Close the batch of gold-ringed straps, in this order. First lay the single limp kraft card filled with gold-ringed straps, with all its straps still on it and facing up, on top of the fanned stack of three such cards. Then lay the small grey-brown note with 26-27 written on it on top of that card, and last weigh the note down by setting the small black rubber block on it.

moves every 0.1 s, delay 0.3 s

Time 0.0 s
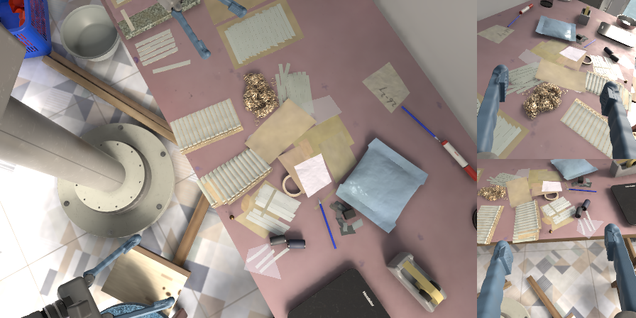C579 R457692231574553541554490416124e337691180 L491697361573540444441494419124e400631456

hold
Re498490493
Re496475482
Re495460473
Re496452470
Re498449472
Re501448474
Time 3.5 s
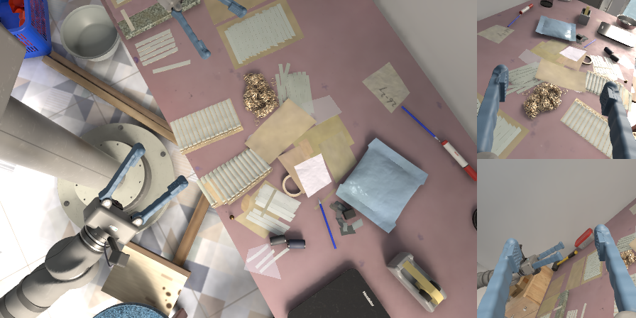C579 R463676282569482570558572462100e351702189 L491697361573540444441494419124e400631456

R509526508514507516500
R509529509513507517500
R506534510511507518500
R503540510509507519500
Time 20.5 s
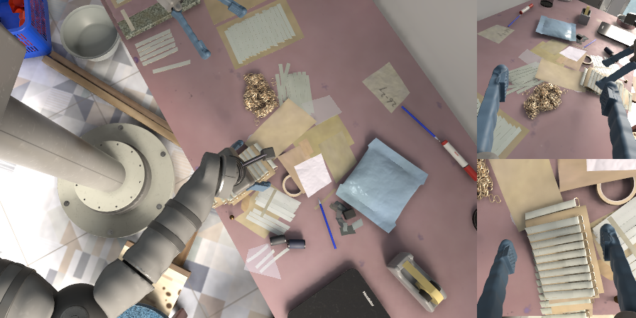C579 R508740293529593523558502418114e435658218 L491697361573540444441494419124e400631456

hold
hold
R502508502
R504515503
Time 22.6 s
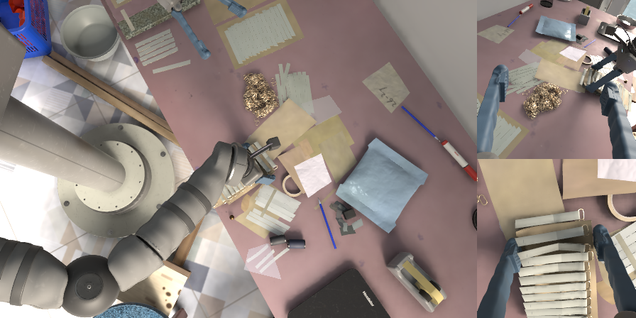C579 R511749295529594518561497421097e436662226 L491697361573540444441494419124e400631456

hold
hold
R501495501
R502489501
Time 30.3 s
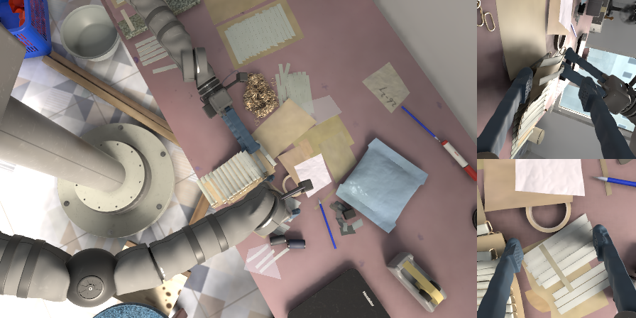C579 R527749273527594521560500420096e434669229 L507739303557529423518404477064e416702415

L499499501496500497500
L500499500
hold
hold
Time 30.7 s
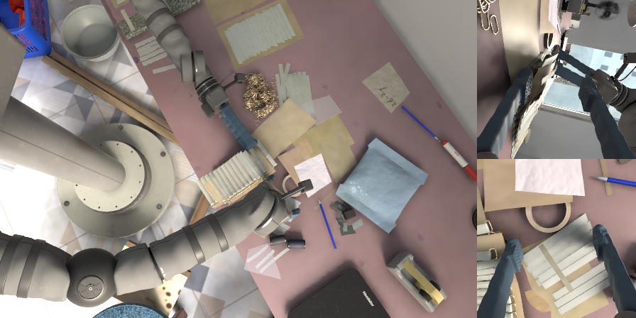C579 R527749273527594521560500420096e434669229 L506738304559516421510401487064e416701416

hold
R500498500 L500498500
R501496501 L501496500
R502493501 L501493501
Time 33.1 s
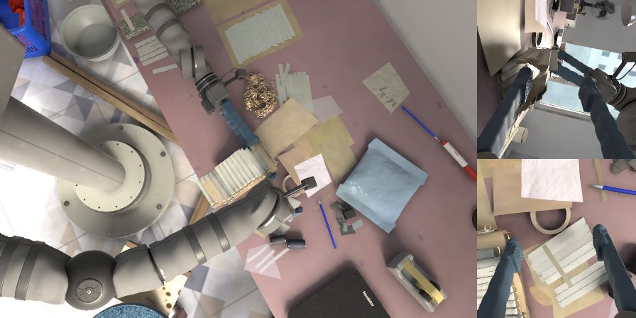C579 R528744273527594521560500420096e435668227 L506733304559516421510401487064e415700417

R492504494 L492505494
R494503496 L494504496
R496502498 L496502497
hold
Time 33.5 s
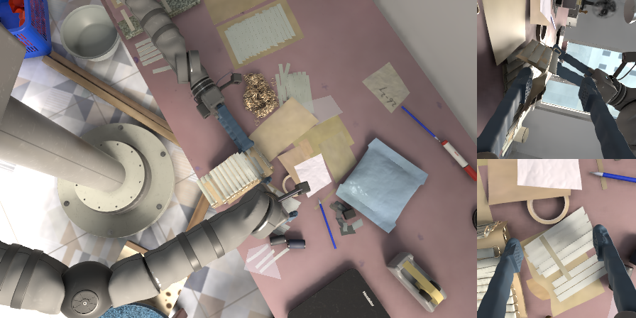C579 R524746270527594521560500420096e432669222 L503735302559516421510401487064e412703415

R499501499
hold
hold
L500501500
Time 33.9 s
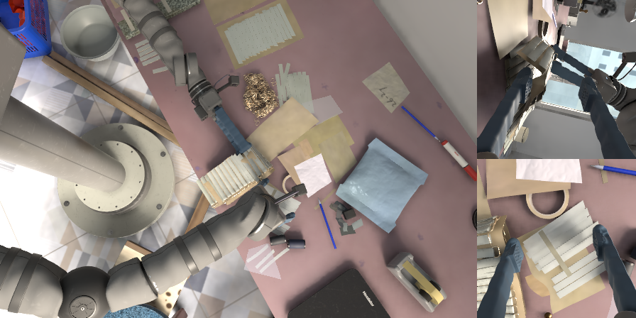C579 R523746270527594521560500420096e432670221 L502735301559516421510401487064e411704414

R498501498 L497502498
R495503496 L495503496
R492504494 L492504494
R491504494 L492504494
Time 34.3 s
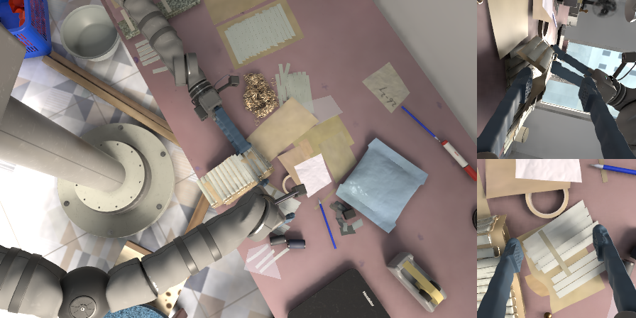C579 R523746270527594521560500420096e432670221 L502736301559516421510401487064e411704414

R491504494 L491504494
R492504494 L492504494
R493504495 L493504495
R495503497 L495504496
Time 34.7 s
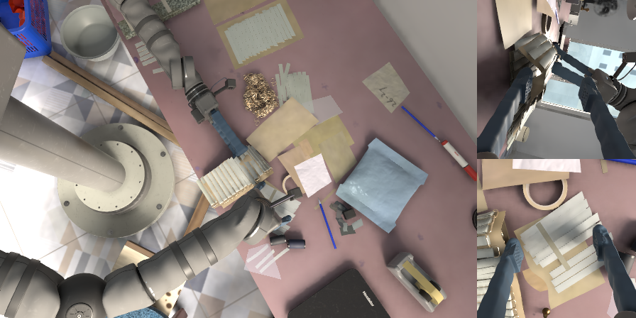C579 R520748268527594521560500420096e430671217 L499737299559516421510401487064e408707413

R499502499 L499502499
R503501502 L502501501
R505501503 L504501504
R506500502 L503500505
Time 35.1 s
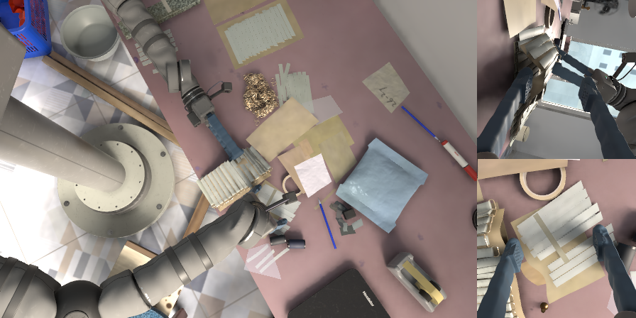C579 R519749266527594521560500420096e428672215 L497738297559516421510401487064e406708411

R505500499 L501500506
R504500498 L497500507
R504500495 L494500508
R505500494 L493500509
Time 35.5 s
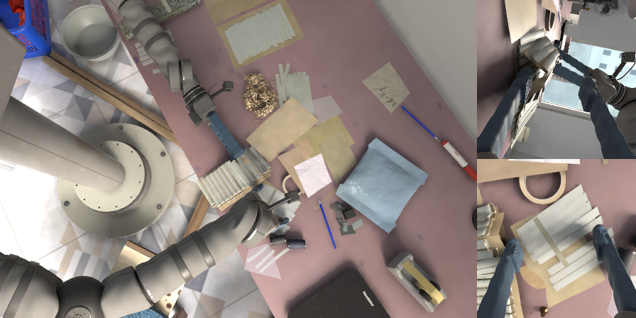C579 R520749267527594521560501420096e429671217 L498738299559516421510401487064e408707412

L495500507
R502500497
hold
hold
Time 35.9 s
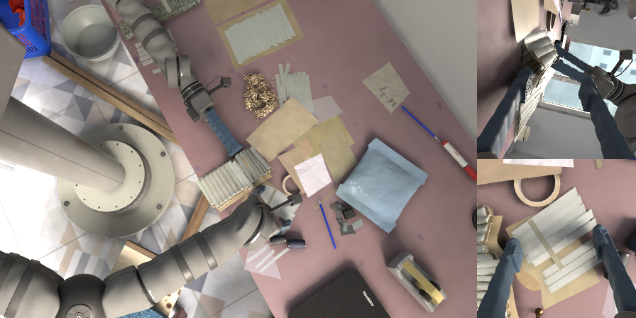C579 R522749265527594521560501420096e430671218 L496738302559516421510401487064e406706415

hold
R500488500 L495498507
R499475502500500500467 L490496514
R495466510499500501500 L486495519
R489467521497500502500e507481496 L486494518
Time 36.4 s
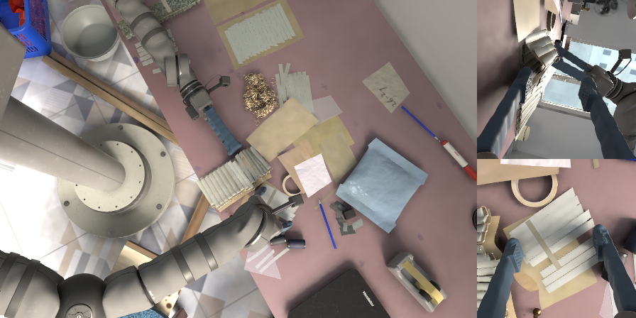C579 R522749265527594521560501420096e430671217 L496738302559516421510401487064e405706416

R484477532495500503500 L491496512
R480488539494501504500 L495498506
R478496543494501505500
R477499543495501505500
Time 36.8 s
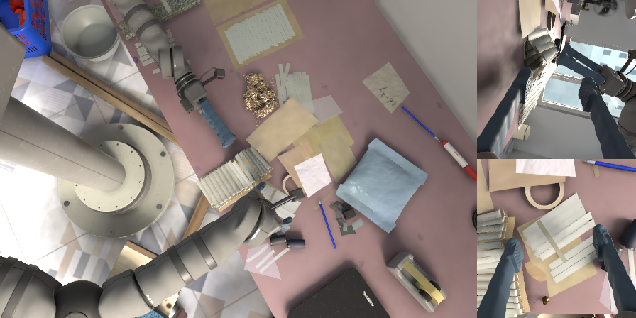C579 R520738269526595519560499420089e432665215 L491737308559516421510401487064e401703422

R480503538495501504500
R484509531496501503500
R489514519
R493516508499500501500
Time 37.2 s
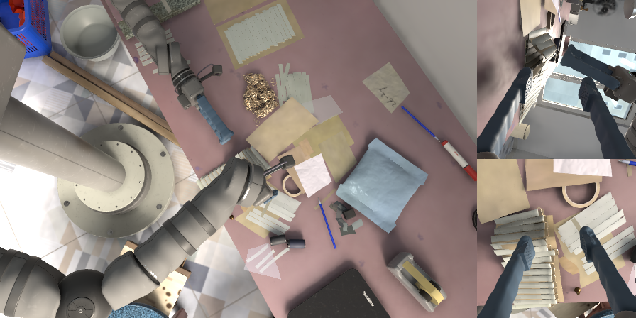C579 R512736284522597512559497419063e435664223 L491736309559516421510401487064e400703422

R496515500
R498512499
R498511499
R499510499
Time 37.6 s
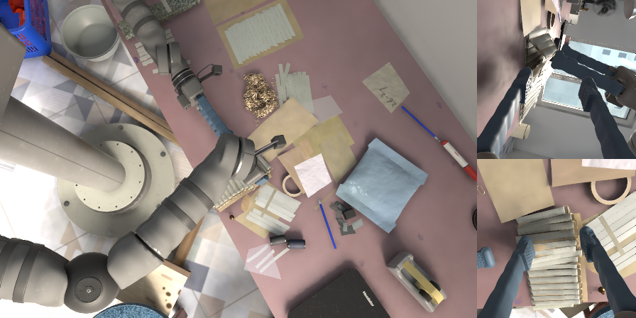C579 R508741290520598509558495419063e435666227 L491736309559516421510401487064e400703422

R500509500
R501508501
hold
R500503500
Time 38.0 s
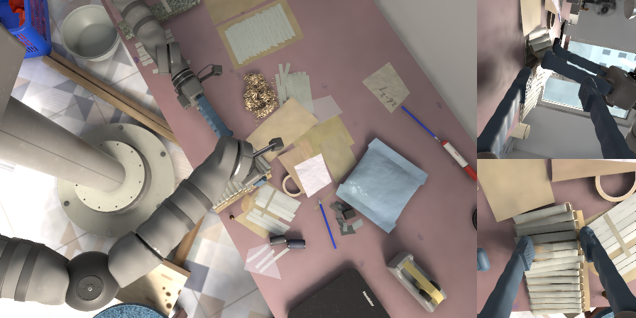C579 R507745290520598509559496419063e435668228 L491736309559516421510401487064e400703422

hold
hold
hold
R500499500
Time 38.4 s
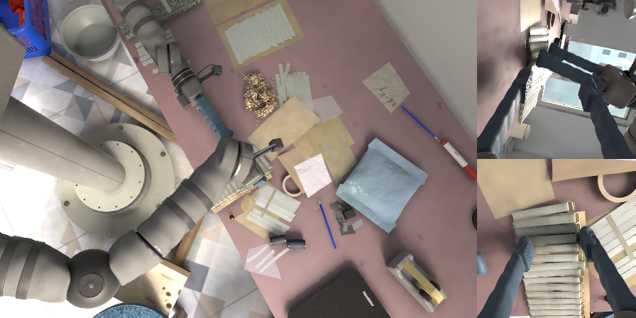C579 R508747290520598509559496419063e435668228 L491736309559516421510401487064e400703422

R500494500
R500487500
R502478498
R504472497
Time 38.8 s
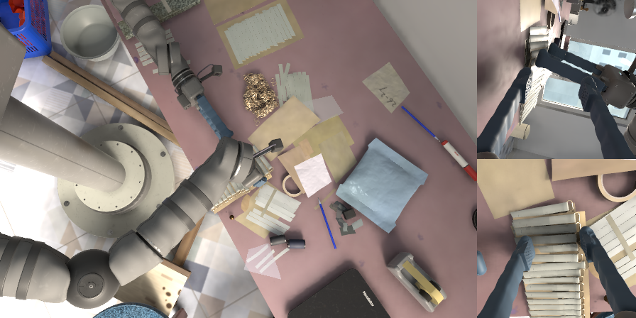C579 R508747290520598509559496419063e435668228 L491736309559516421510401487064e400703422

R506471495
R506474495
R504482496
hold
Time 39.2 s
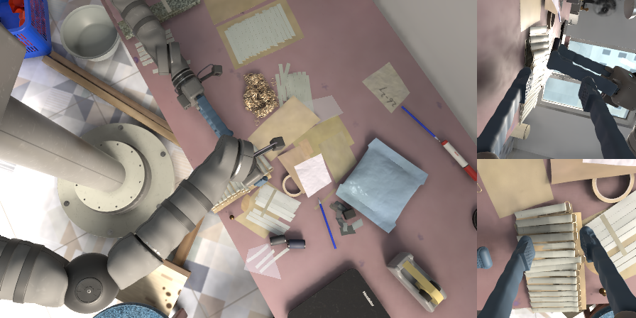C579 R509739289520598509559495419063e436664226 L491736309559516421510401487064e401703422

hold
hold
hold
R501500493502502497479 L508491506500495500540
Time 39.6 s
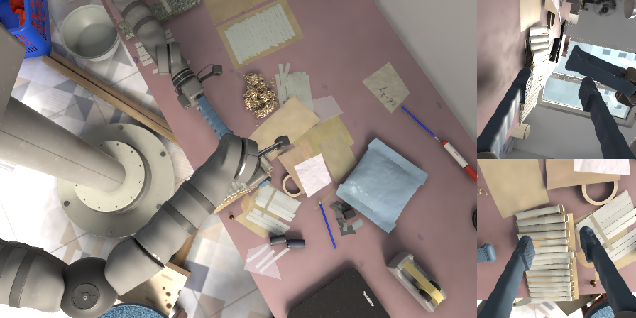C579 R510733288520598509559496419063e436662225 L491736309559516421510401487064e401703422

R502500485503504493500 L516480514500490501540
R502501474506506488500e482506459 L526469523500485501540e456530471
R503501469507508485500e476509452 L535464530501481501540e455535456
R502501465508509483500 L543468535501479502540
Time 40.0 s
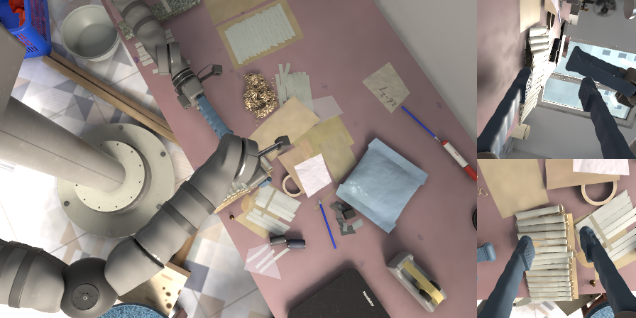C579 R510733287522597509557495418063e435662222 L492735310561516423510401488064e396706420

R502500464509509483500 L550474537501478502521
R502501464509509483500 L556485535501480502500
R503503464509509482500 L560493531501482501500
R503505464508509482500 L562499528501485501500e527510458
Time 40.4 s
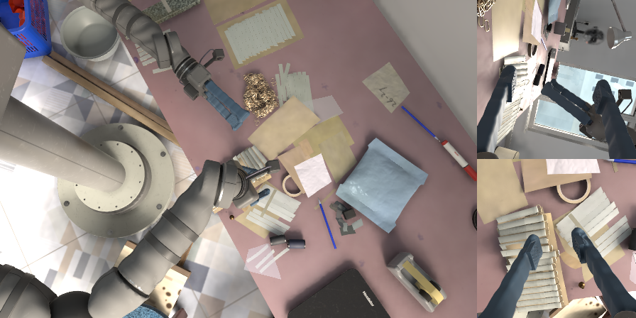C579 R511733276540591514548493413042e426666205 L505723320576518438515402489108e385716405

R503507464508509482500 L562502526501486501500e532506460
R503508463508509482500 L562503525501486501500
R502510463509510482500 L563504525501486501500
R502511463509509482500 L563504525501486501500
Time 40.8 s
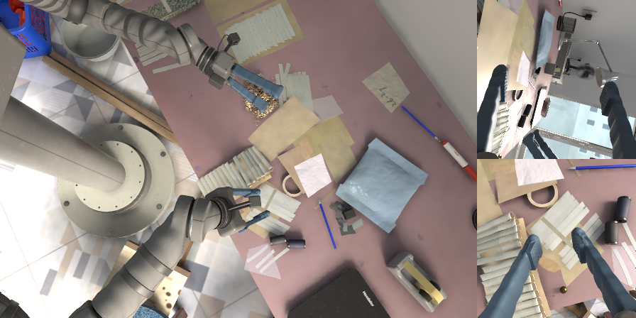C579 R512734263560578518536493407042e412673192 L525720332587520454518402492124e394720391

R502510465508509483500 L563504525501486501500
R501509470506507485500 L562504525500486501500
R500507477504506489500 L563504525500486501500e547483462
R500504486503504493500 L563504526501486501500e550478462
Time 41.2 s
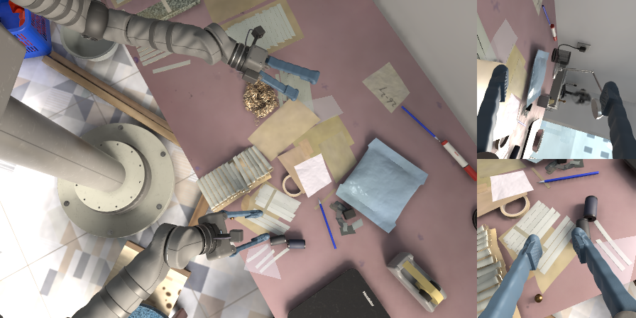C579 R513738250577562518524497403042e398683187 L547722341593521469520402494124e408719380

L562504524501487501500e552471463
L559506520501489501500
L554510515501491501500
L545513508
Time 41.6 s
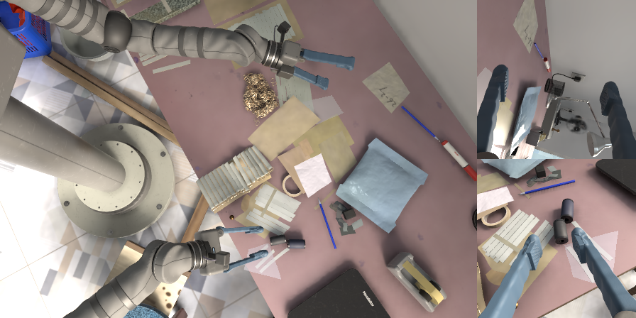C579 R513740243585551515518500402042e391688186 L569724351596522485522403497124e426711369

L534514502
L520509500
L509504500500499500500
hold
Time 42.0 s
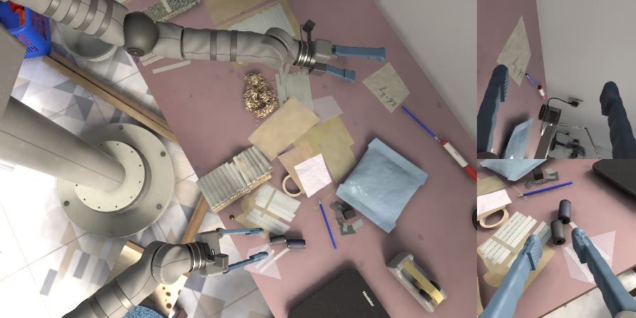C579 R513740242585550515517501401042e391688187 L587728356597523494523403499124e443698364

hold
hold
L507505499
L512510498
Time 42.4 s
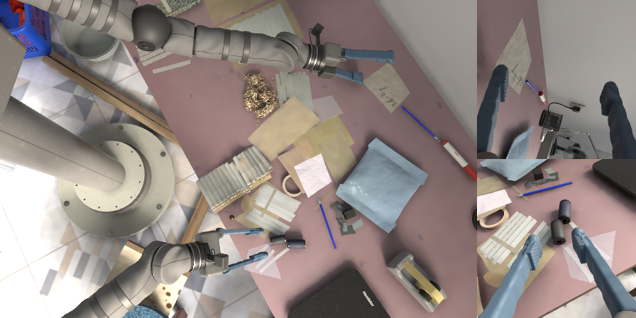C579 R513740242585550515517500401042e391688187 L590730356597523494523403499124e446694364

L512513499
L505512501
L498508501
L492505501
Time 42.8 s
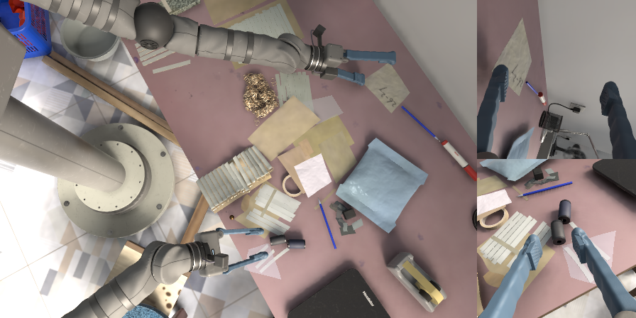C579 R513740242585550515517500401042e391688187 L593732355597523495523403499124e453685363

L484503501
L478503502
L474503503
L473503503
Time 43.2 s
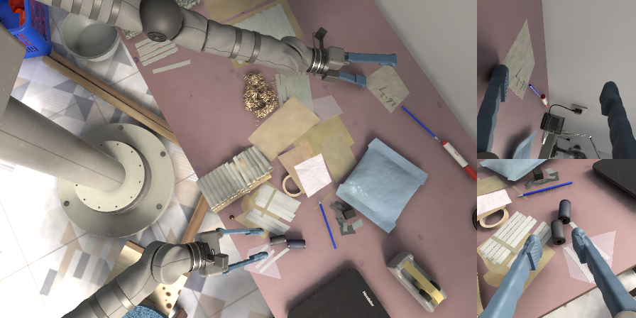C579 R513740242585550515517501401042e391688187 L593734356597523495523403499123e451688364

L472503502
L472503502
L473503502
L475503503
